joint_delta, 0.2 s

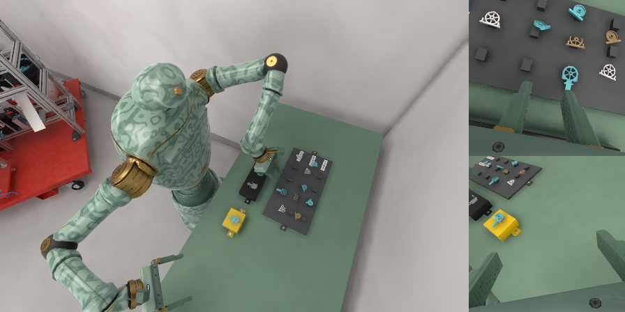R joints -51 55 72 123 143 -77 154, 350 -424 171, 58 60 -55, 69 -72 -5, 110. L joints 122 18 -123 121 -144 77 89, 494 63 82, 56 -3 -83, -5 -100 0, 35. Torso joints 277. Base. Camera 565 -361 916, -29 45 -85, 91 42 -8

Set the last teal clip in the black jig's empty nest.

R500500501500501499500500 L459440494424436504528500 B500500500
